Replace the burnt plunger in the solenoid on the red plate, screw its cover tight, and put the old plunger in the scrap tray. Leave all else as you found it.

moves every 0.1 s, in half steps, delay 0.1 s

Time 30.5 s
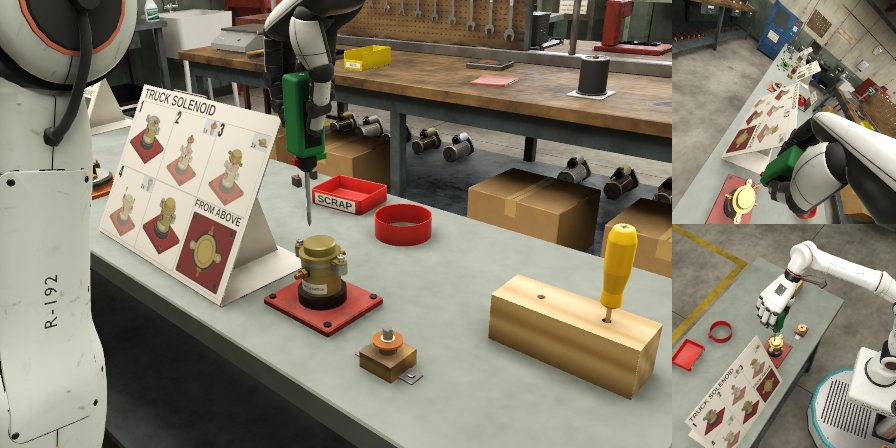C524 R492551450500600501443499582036t522538676i529595678m506595678r482590673l461593655e457503341

R591502446499494499500
R595506455497492500500
R598508461497492500500
R598510464497492497500
R597508462497490497500
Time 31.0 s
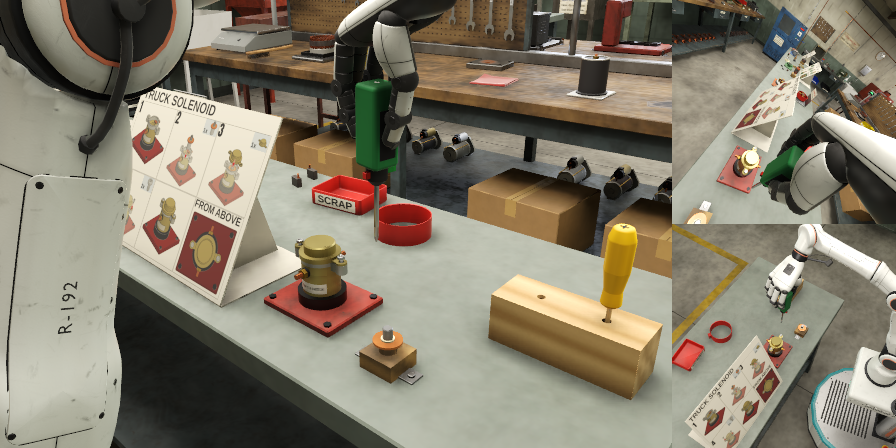C524 R517553437499600502438498578036t522538676i529595678m506595678r482590673l461593655e469507346

R597508462497490497500
R600508462497490497500t501529491i500481494
R598508464499490499500
R595508464499492499500
R590510467497492497500
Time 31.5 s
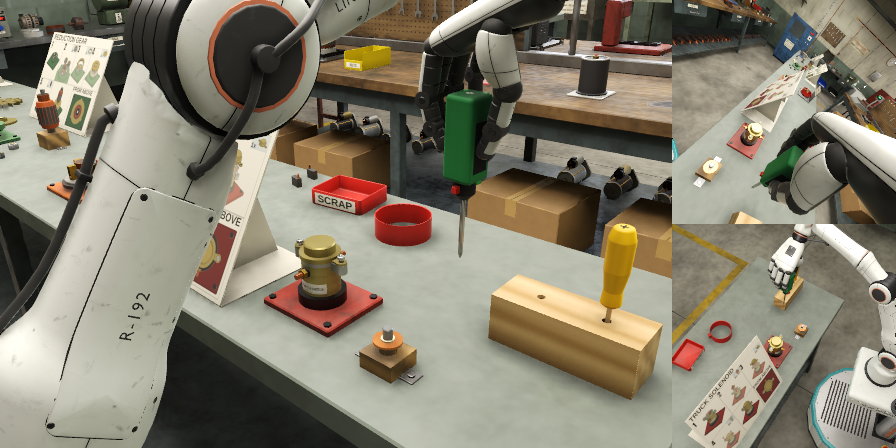C524 R544555428500600501431499572036t521538676i530595678m506595678r482590673l461593655e489518352

R581512470497492497500
R563518474
R543522481497498500500
R525522488499498499500
R515520493
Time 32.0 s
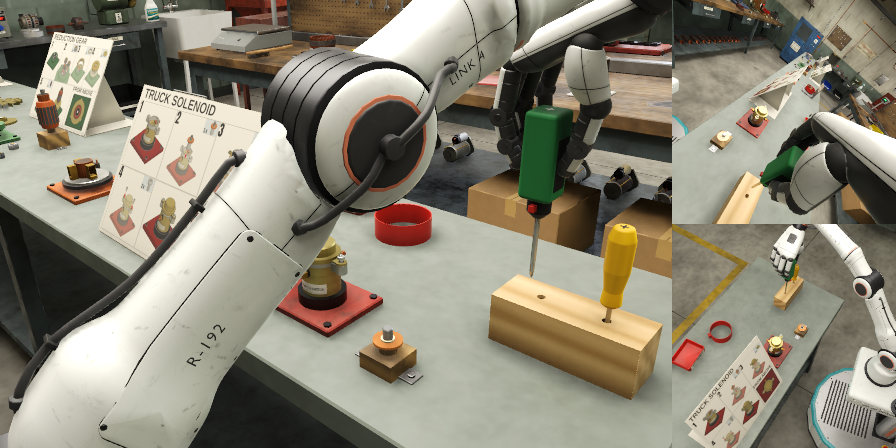C524 R561559422501600500428500569036t521538676i530595678m506595678r482590673l461593655e503530356

R506510494
R503502497
R499498499
R499498499
hold
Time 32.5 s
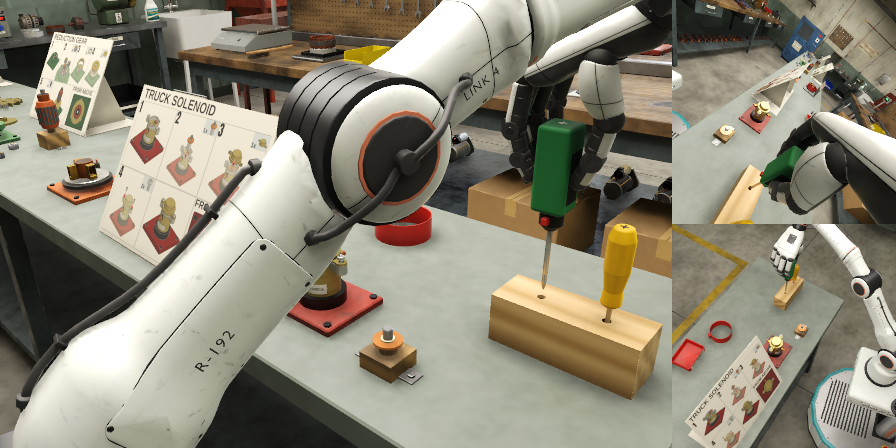C524 R564563421502600500428501569036t521538676i530595678m506595678r482590673l461593655e504531356

hold
hold
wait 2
R494498500
hold
hold
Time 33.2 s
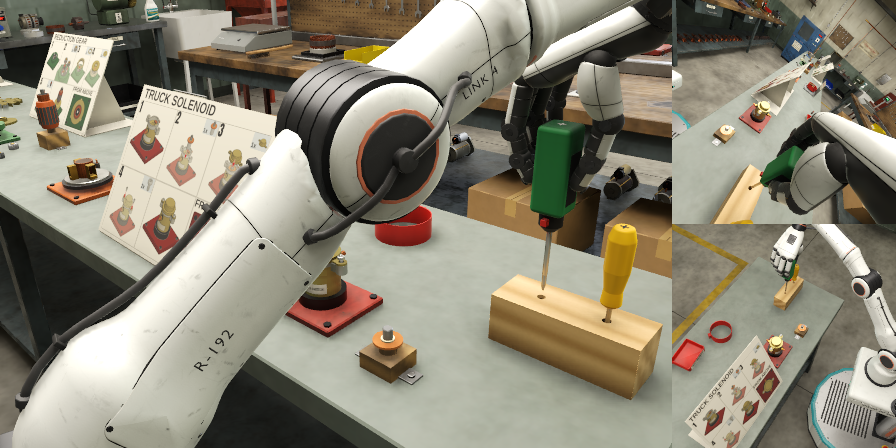C524 R564563421502600500428501569036t521538676i530595678m506595678r482590673l461593655e504531356

hold
R497506497
R496520496
R496534496
R496542499
R497550500
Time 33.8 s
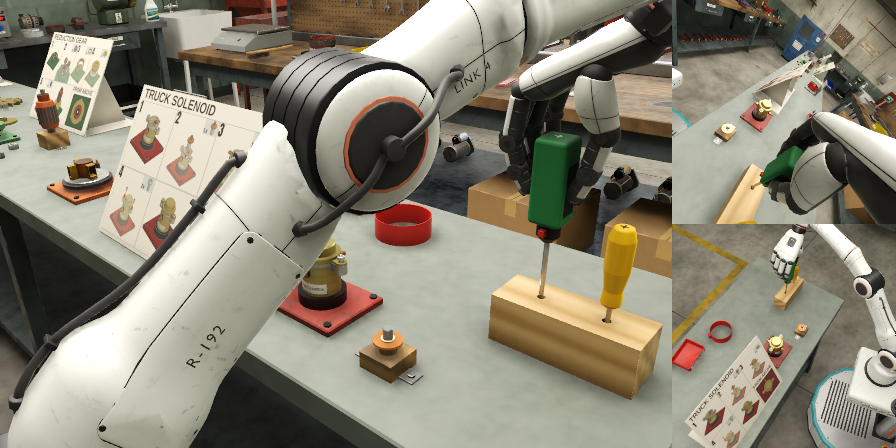C524 R563569421502600500427501569036t521538676i530595678m506595678r482590673l461593655e501527354

R499552499
R497542497
R497526497t502522494i499486496m500491497
R497510497t501508498i500495499m500497499
Rt500499500i500501500m500501500r500501500l500501500
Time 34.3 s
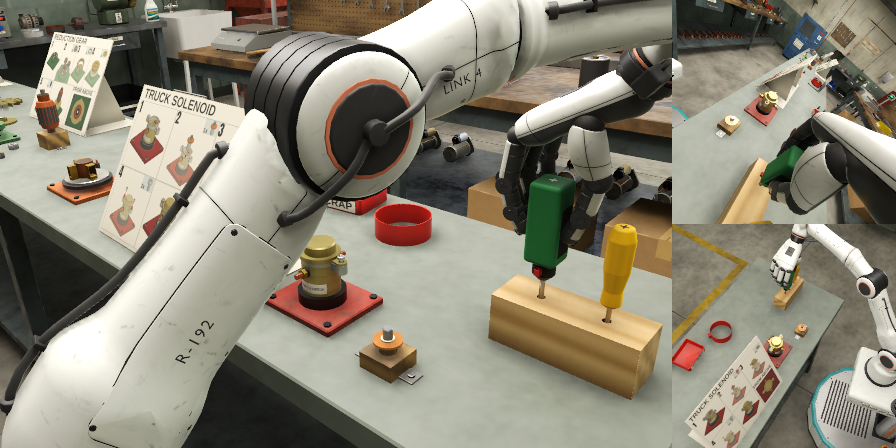C524 R563580421502600500427501569036t521538676i530595678m506595678r482590673l461593655e499525353

R499496499t500499500i500501500r500502500l500502500
Rt500499500i500502500m500502500r500503500l500503500
Rt500499500i500502500m500502500r500503500l500503500
Rt500494500i500506500m500506500r500507500l500507500
Rt500490500i500510500m500509500r500513500l500515500
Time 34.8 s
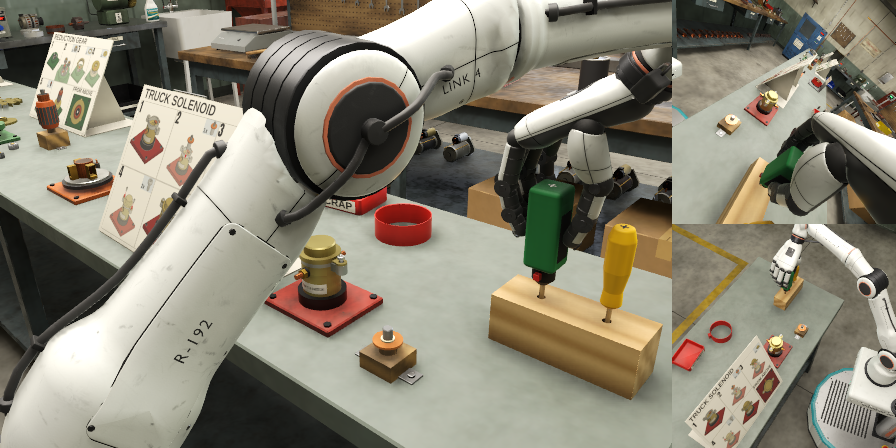C524 R563581421502600500427501569042t521535677i530599678m506598678r482593673l461596655e499525353

Ri500508500r500513500
Rt500495500i500504500r500509500
Rr500504500
hold
hold
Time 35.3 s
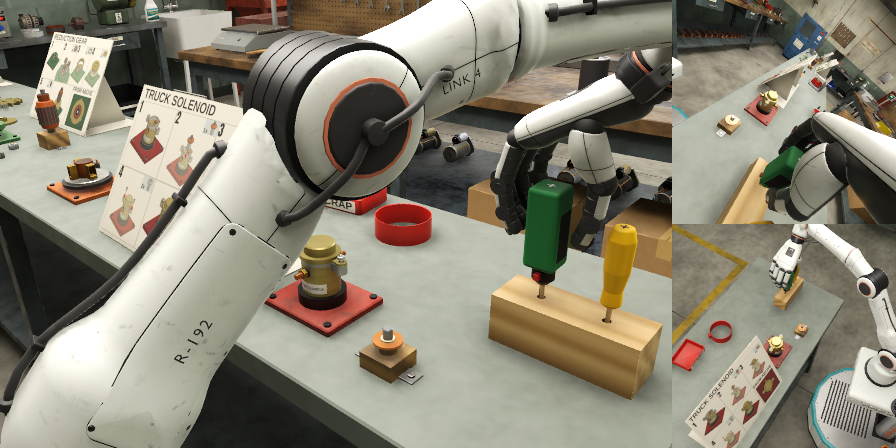C524 R563581421502600500427501569061t521525677i530607678m506607678r482608673l461610655e499525353

hold
R509498511499508501500
R522496524497518503500
R529498533494526503500
R532500539496532502500
R529506545496534502500
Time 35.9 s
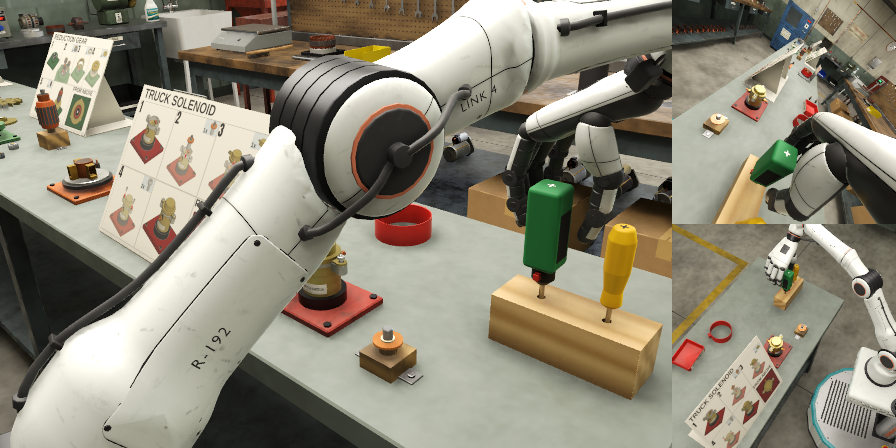C524 R569581427499600496441502581061t521525677i530607678m506607678r482608673l461610655e504532357

R525514546496534502500
R515522548497534500500
R508530549497534500500
R504534551497534500500
R503536549497534500500
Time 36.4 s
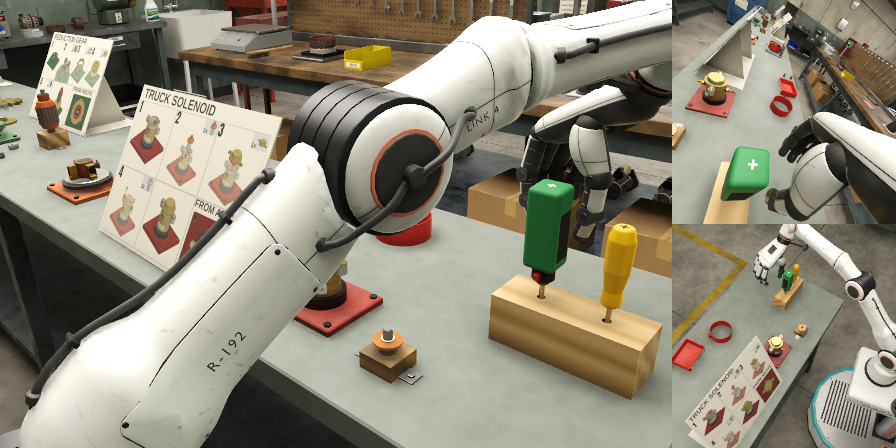C524 R573588440494599491469506595061t521525677i530607678m506607678r482608673l461610655e505536362

R501536551497534500500
R501534548497534500500
R499528538499526499500
R501518525500518497500
R500508514501510499500
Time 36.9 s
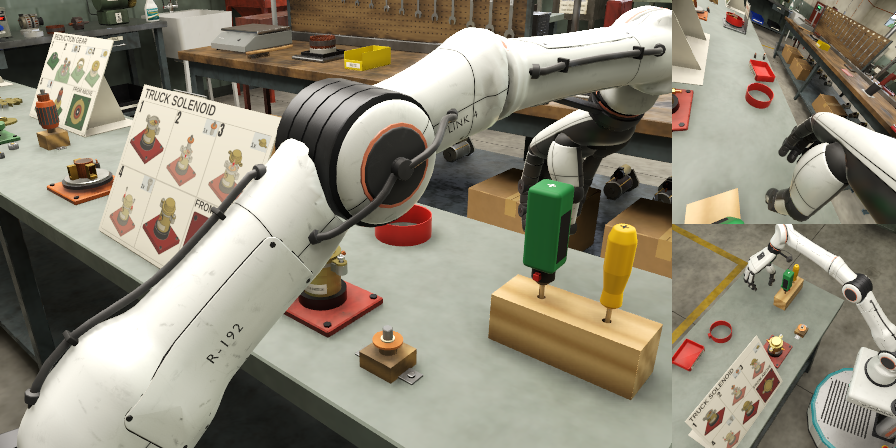C524 R573596451490599489495510599060t521525677i530607678m506607678r482608673l461610655e502536366

hold
hold
R497498500
hold
hold
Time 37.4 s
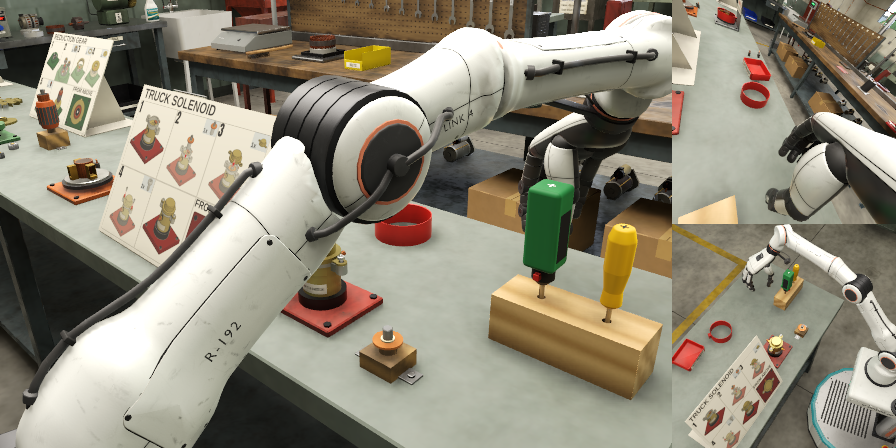C524 R573597452490599490497509599060t521525677i530607678m506607678r482608673l461610655e502535366

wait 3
R500498497
hold
hold
R499498499
hold
hold
Rt500495500i500506500m500506500r500506500l500506500
Rt500489500i500511500m500511500r500511500l501507500
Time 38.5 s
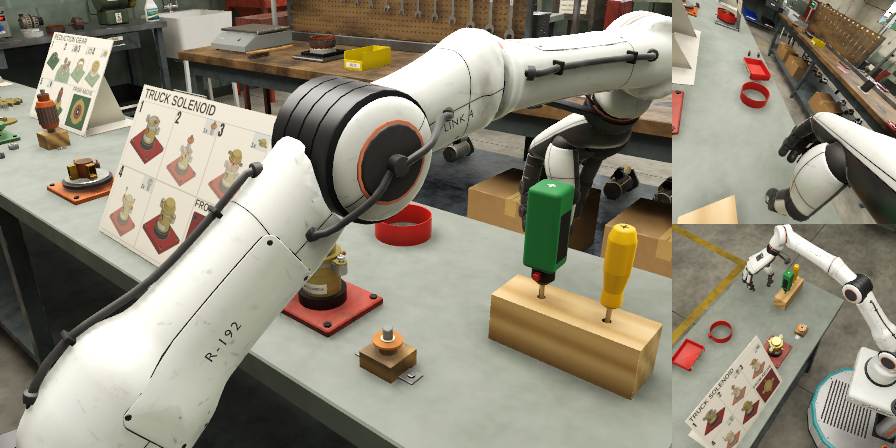C524 R574597452490599490497509599061t521525677i530607678m506607678r482608673l461611655e502535366

Rt500484500i500516500m500516500r500516500l501512500
Rt500482500i500517500m500517500r500517500l500517498
Rt500482500i500517500m500518500r500518500l500518496
Rt500482500i500513500m500517500r500516500l500516494
Rt500483499i500515500m500517499r500514499l500511495
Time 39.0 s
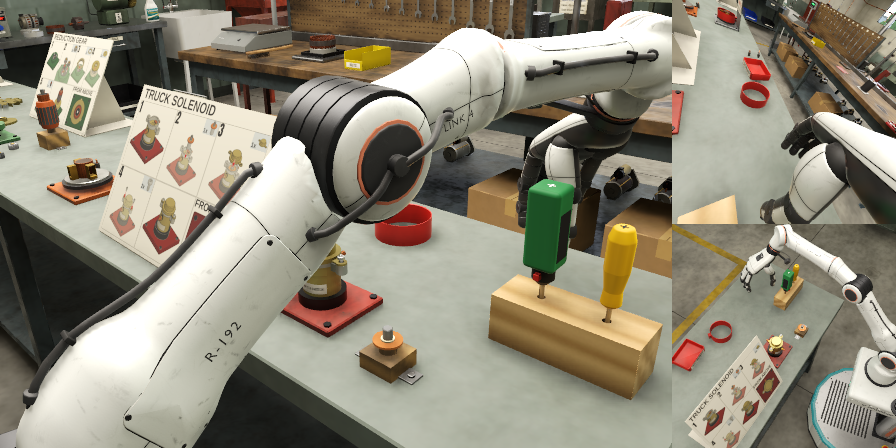C524 R574597452490599490497509599110t521501677i530632678m506632678r482633673l461634653e502535366

Rt500486499i500511500m500514500r500511500l499510495
Rm500509500r500509500l499507496
Ri500505499m500504500r500506500
hold
hold
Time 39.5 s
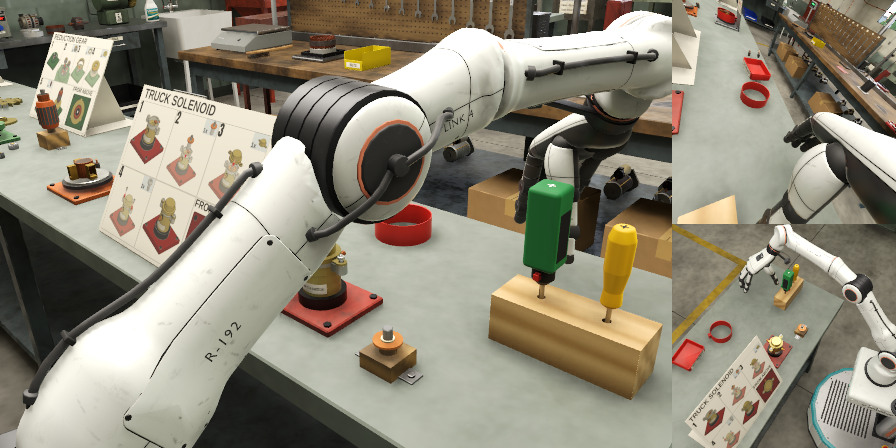C524 R574597452490599490497509599136t521484675i530647678m505649678r482650673l461643648e502535366

Rr500501500
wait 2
R493498490
R485496483
R484494482
R484496485
R486498486
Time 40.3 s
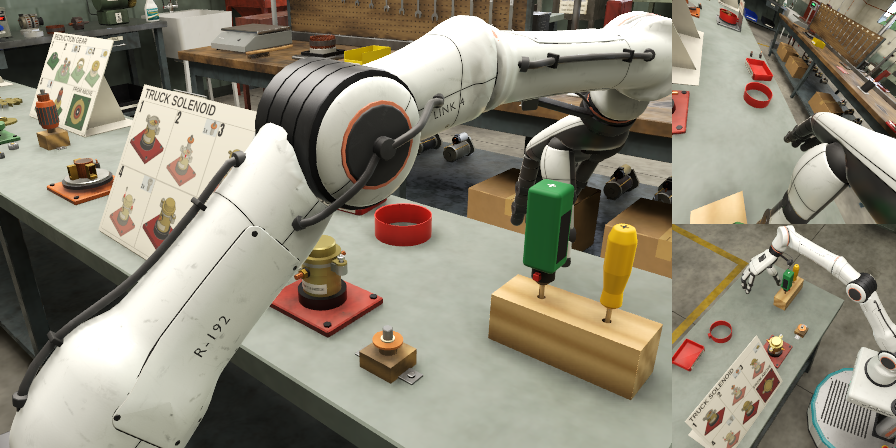C524 R571597449490599490497509600136t521484675i530647678m505649678r482650673l461643648e499530363

R487498488
hold
Rt503498500
R499498499
hold
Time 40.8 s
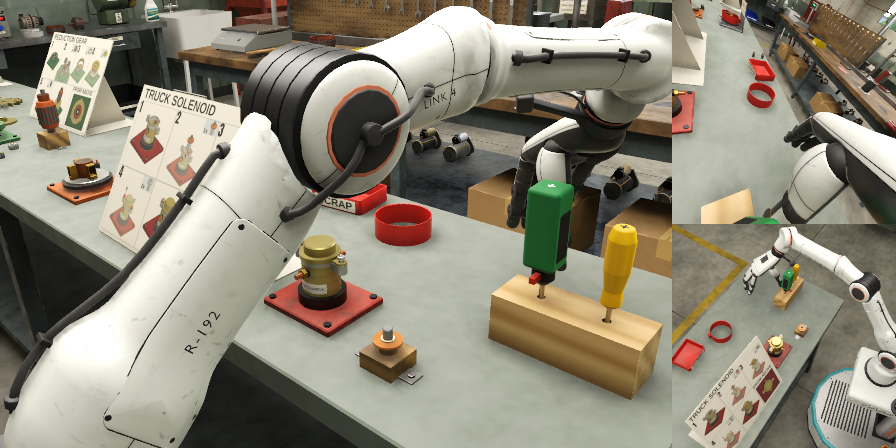C524 R569597448490599490497509599136t522484675i530647678m505649678r482650673l461643648e497528362

hold
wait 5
R507492510t500507502i500498501m500498500r500498500l500497502
R515484519t500513502i500492501m500492500r500492500l500492504
R505476530t499516501i500489500m500488500r500488500l500490505
R488470536t499512500i500489500m500488500r500488500l500491504
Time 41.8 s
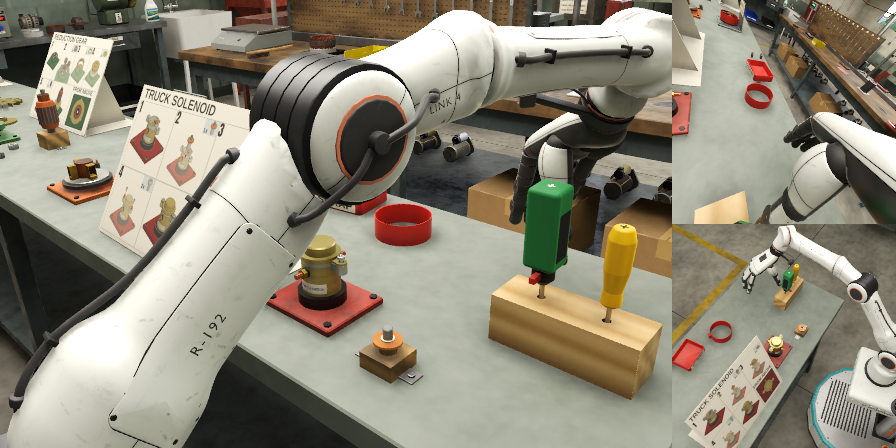C524 R571595451490599490497510599127t522494677i530641679m505644678r482645673l461638651e500533365

R470464540t500509499i500491499m500488500r500488500l500491504
R454464542t500511500i500489500m500488500r500488500l500491502
R443466534t500513500i500489500m500488500r500488500l500490501
R434470526501502499500t500513500i500488500m500488500r500488500l500488500
R430476510503502497500t500510500i500488500m500488500r500488500l500488500
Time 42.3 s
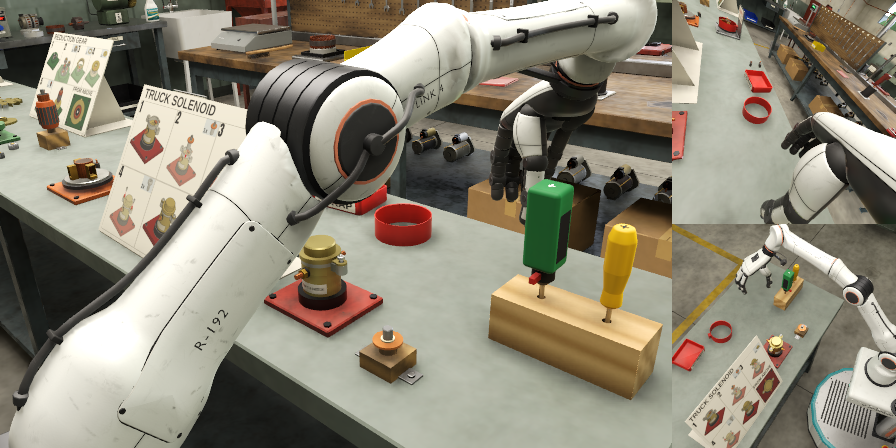C524 R561586461490599490497510599090t521512677i530623678m506624678r482625673l461622655e493528367

R426486499503502497500t500509500i500488500m500488500r500488500l500487500
R425490489506502497500t500509500i500488500m500488500r500488500l500488500
R426494485t500509500i500488500m500488500r500488500l500495500
R425494483504500498500t500509500i500494500m500489500r500489500l500496500
R426496485503500497500t500508500i500495500m500495500r500495500
